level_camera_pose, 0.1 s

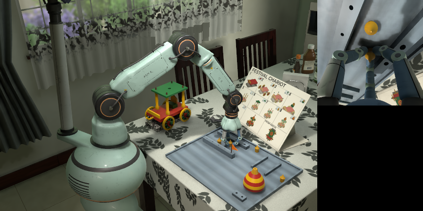R 288 934 1331, -1 100 -1, 80 1 59, 14, tips 0 -14 147, 12 7 147, -14 8 146. Base. Camera 961, -3 47 88, 100 6 0
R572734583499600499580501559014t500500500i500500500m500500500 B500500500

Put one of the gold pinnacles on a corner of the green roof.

R572730583499600499580501559001t500504498i493496497m506496497
